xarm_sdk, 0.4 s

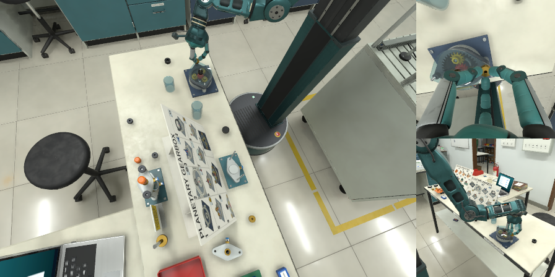R 466 -178 95, 0 0 -100, -77 -64 0, 15, tips 0 -16 152, 14 8 152, -13 8 153. Base. Camera 749 447 787, -21 -31 -93, -90 43 6
arm.set_servo_cartesian([466.4, -178.3, 95.4, 180.0, -0.3, -50.0])
arm.set_gripper_position(84)
arm.move_thumb(0.0, -15.8, 152.4)
arm.move_index(13.7, 7.9, 152.1)
arm.move_middle(-13.1, 7.6, 152.7)
base.move(0.0, 0.0, 0.0)

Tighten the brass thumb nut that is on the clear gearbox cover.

arm.set_servo_cartesian([467.8, -179.6, 94.8, 179.9, -0.2, 1.0])
arm.set_gripper_position(86)
arm.move_thumb(0.0, -16.0, 152.9)
arm.move_middle(-13.3, 7.7, 152.7)
base.move(0.1, 0.0, 0.0)
